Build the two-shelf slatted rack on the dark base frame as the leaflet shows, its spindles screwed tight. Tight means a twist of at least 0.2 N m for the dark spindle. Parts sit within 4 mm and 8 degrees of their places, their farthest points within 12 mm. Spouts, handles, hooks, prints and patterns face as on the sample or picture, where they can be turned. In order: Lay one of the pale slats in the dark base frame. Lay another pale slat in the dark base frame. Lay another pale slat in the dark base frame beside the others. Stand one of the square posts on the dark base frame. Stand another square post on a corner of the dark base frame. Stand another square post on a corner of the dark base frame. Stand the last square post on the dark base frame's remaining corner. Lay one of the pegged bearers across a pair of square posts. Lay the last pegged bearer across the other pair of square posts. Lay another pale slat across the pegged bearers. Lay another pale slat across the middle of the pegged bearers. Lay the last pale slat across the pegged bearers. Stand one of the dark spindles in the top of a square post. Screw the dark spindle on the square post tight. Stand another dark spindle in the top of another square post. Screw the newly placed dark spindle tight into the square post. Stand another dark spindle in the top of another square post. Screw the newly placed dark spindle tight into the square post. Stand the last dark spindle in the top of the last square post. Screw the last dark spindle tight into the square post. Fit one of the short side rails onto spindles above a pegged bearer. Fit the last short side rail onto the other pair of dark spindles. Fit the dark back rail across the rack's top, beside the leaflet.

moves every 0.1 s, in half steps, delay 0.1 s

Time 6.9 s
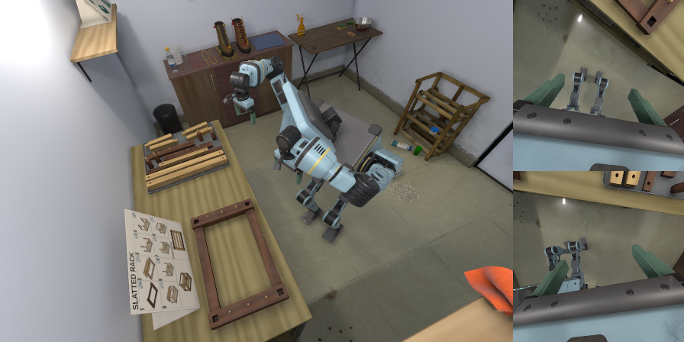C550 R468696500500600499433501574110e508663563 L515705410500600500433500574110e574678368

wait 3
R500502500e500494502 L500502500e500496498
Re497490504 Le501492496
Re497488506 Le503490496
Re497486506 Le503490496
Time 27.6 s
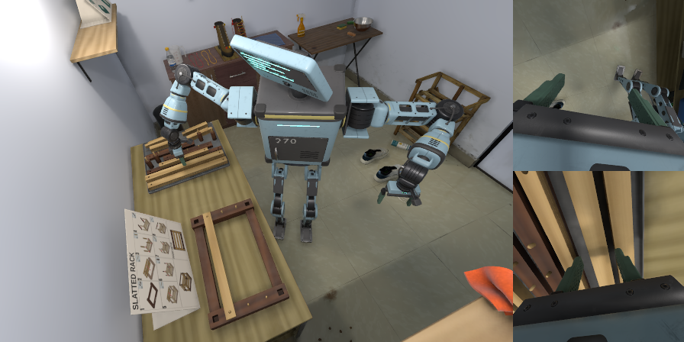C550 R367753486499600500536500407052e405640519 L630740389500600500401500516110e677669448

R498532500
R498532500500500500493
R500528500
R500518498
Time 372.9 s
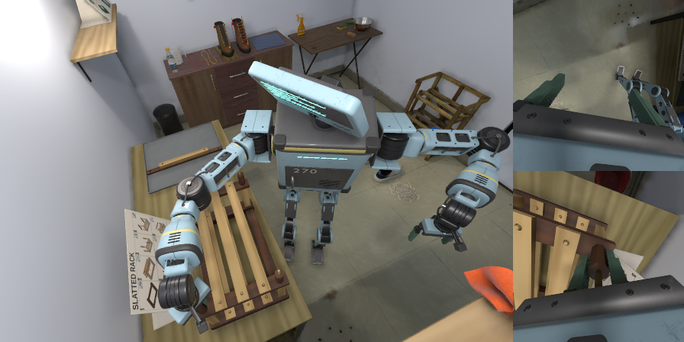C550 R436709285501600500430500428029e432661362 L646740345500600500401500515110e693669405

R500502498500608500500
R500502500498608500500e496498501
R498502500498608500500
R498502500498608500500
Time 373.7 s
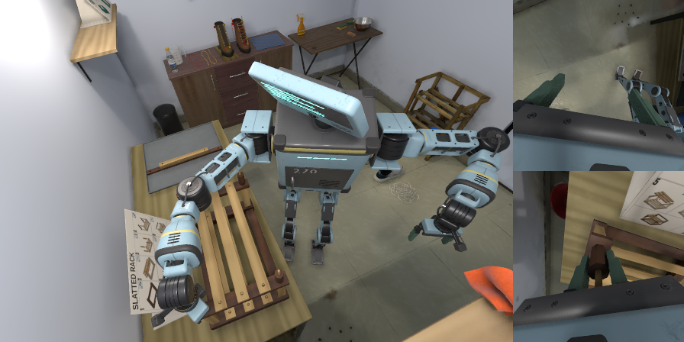C550 R436709285501600500432501573029e433662361 L646740345500600500401500515110e693670405

R500502500500608500500
R500502500500606500500
R500502500500586500500e500496502
R500500500500560502500
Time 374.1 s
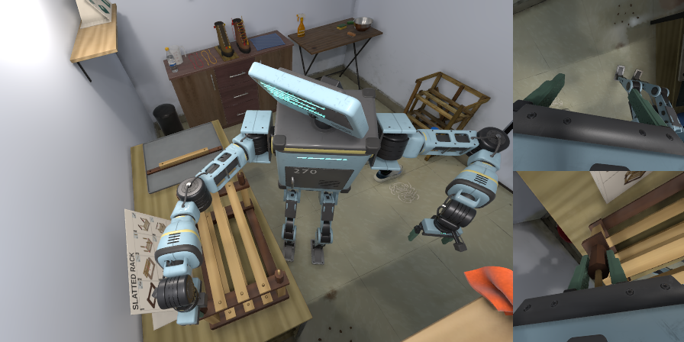C550 R436710285502600500503500600029e432663361 L646740345500600500401500515110e693670405

R500500500500544502500
R500500500500540502500
R500500502500532502500
R500500500500520502500
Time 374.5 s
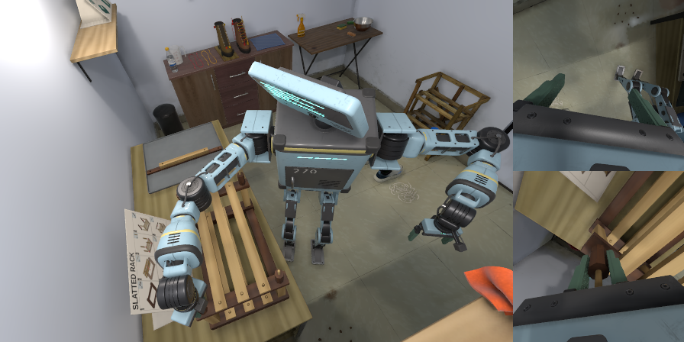C550 R436710285501600500537500593029e433662362 L646740345500600500401500515110e693670405

R500500500500514502500
R500500500500514502500
R500500500500516500500
R500500500500516500500
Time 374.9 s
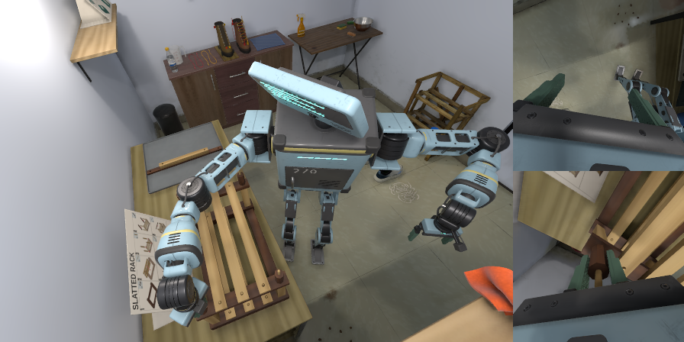C550 R436710285501600500545500589029e433662361 L646740345500600500401500515110e693670405

R500500500500514500500
R500500500500514500500
R500500500500496500500
hold
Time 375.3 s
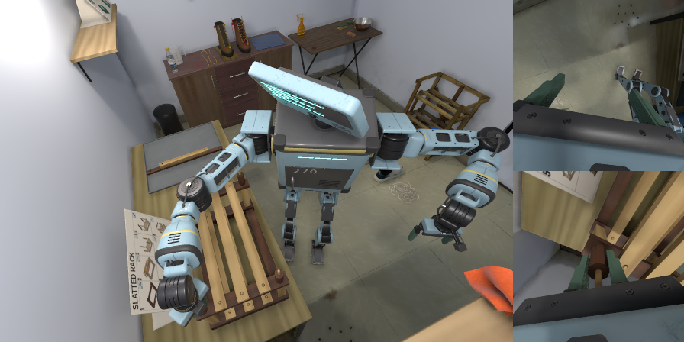C550 R436710285501600500553499585029e433662361 L646740345500600500401500515110e693670405

hold
hold
hold
R500500500500498500510
R500500500500498500513
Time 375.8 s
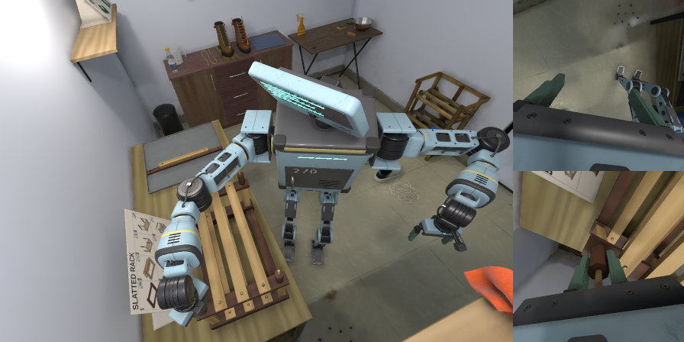C550 R436710285501600500550499587036e433662361 L646740345500600500401500515110e693670405

hold
R500496500
R500478500
R500454500
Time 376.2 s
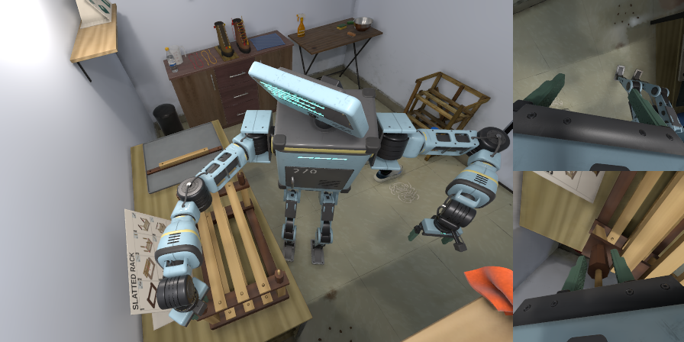C550 R436708285501600500549499587042e433662361 L646740345500600500401500515110e693670405

R500426500
R500412502
R502412500
R502426500
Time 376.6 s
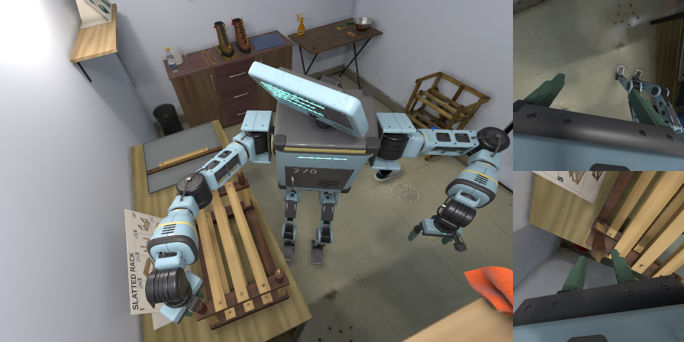C550 R436692285501600500549500587042e435656360 L646740345500600500401500515110e693670405

R500444500
R500460500
R500480500
hold
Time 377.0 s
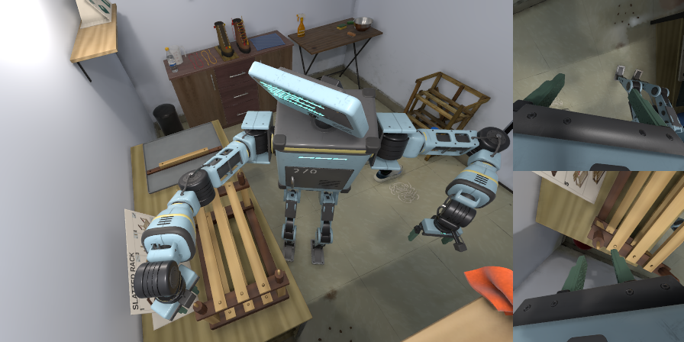C550 R436681285501600500549499587042e439648358 L646740345500600500401500515110e693670405

hold
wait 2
B499499496
B497497486
B495495472
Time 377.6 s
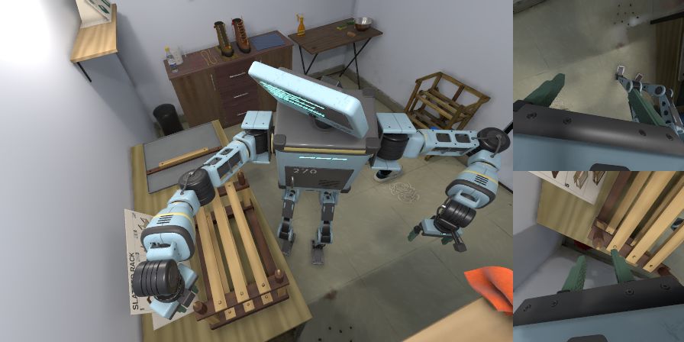C550 R435681286501600500550499587042e439648359 L645740344500600500401500516110e693670404

B492493457
B489490445
B487489436
B486488430
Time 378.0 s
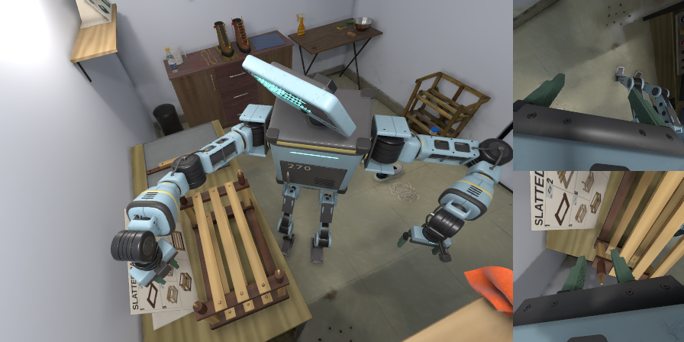C550 R410681312501600500563499577042e426648384 L627740335500600500405500532110e684670386

B485487428
B486488429
B487489434
B488490442
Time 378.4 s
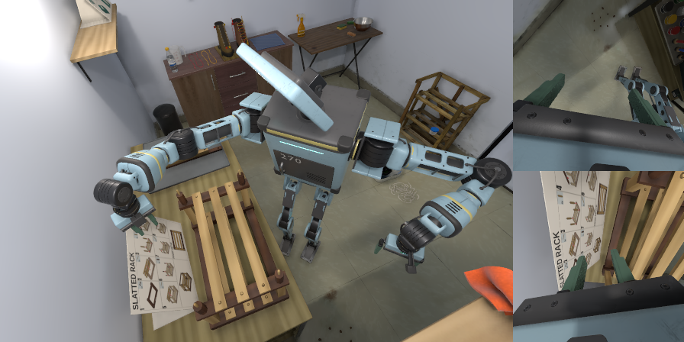C550 R387681346501600499577499564042e418648410 L605739328500600500413500549110e672670369

B490492453
B494494466
B497497481
hold
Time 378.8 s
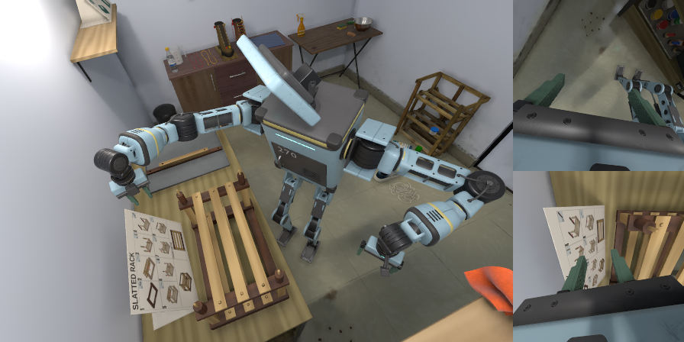C550 R376681372501600499584499554042e414648434 L590739326500600500420500560110e660670357

hold
hold
hold
hold
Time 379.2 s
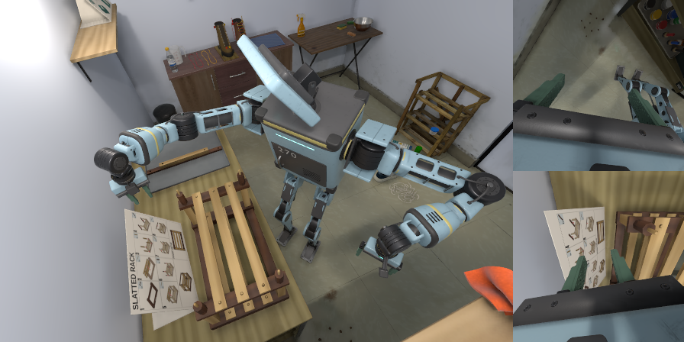C550 R376681372501600499584499553042e414648435 L590740325500600500420500560110e659670356

hold
hold
R498514526500492500503
R493532556500484500500
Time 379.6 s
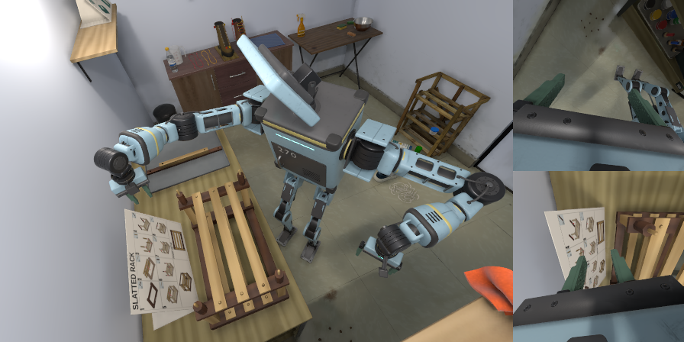C550 R376681372501600499584499554042e414648436 L589740325500600500420500560110e659670356

R486548587500476500500
R485556603500470500500
R486560611500468498500
R486560611500468498500
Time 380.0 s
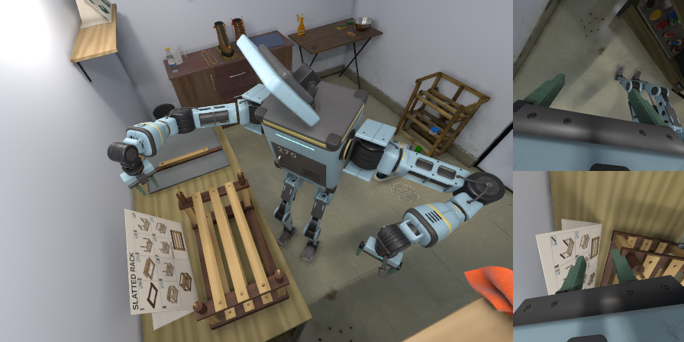C550 R373692392500600499572500569045e405657456 L589740325500600500420500560110e659670356

R486562611500468500500
R488564612500466500500e500520611
R488562612500466498500
R488562610502466498500
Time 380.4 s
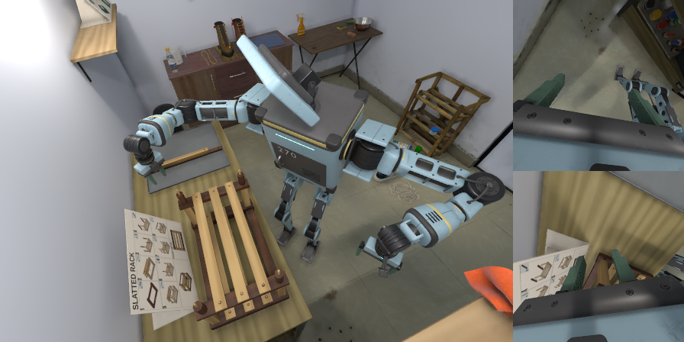C550 R371705416500600499553501585045e403664482 L589740325500600500420500560110e659670356

R488562610502466498500
R488562610500466500500
R488562612500466500500
R488564612500464500500
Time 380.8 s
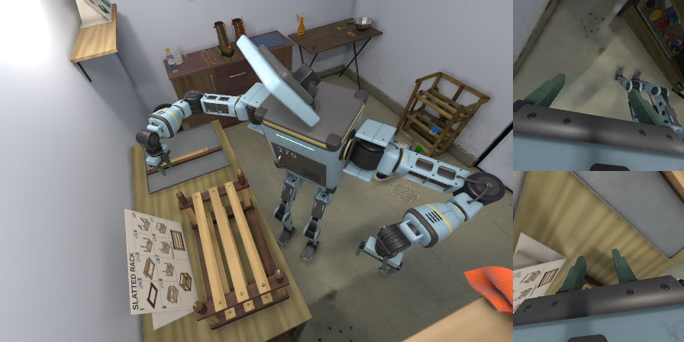C550 R368719440500600500529500596045e408666504 L589740325500600500420500560110e659670356

R488564610500464498500
R488562610500466500500
R486562611500466500500
R488562612500466500500
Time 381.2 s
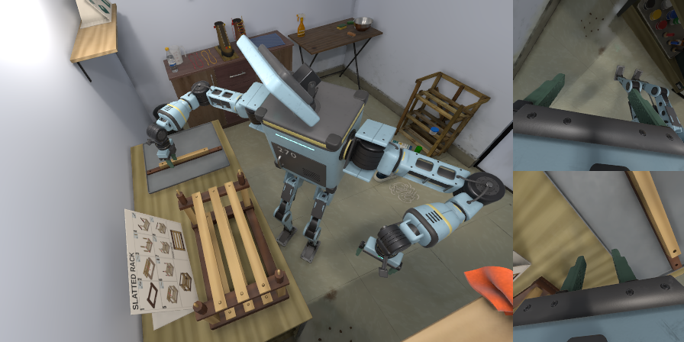C550 R366732465500600500503500600045e416665519 L589740325500600500420500560110e659670356

R488562610500466500500
R489562608500466500500
R488558601502468500500
R490550589502472500500e514504516
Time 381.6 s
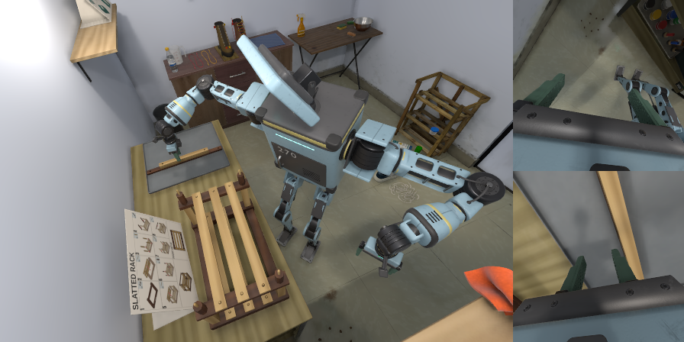C550 R364746489500600500478500598045e423662528 L589740325500600500420500560110e659670356

R493538568500478500500
R495524546500486500500
R498514524502492500500
R499504506
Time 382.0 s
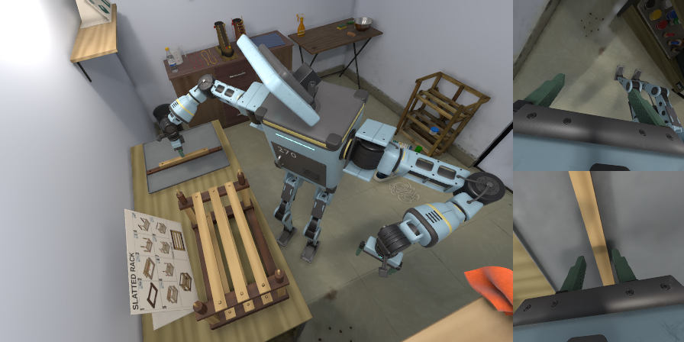C550 R362753502500600501465500594045e425663530 L589740325500600500420500560110e659670356

R500500500500500500500
hold
hold
R500512498500500500497
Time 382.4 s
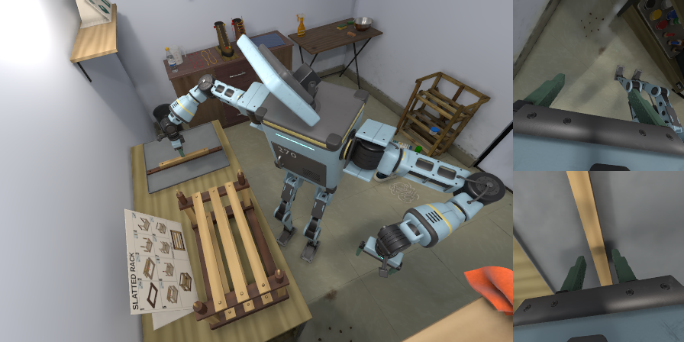C550 R362753503500600501464499593045e425663530 L589740325500600500420500560110e659670356

R500526498
R500532498
R500532500500500500492
R500526500
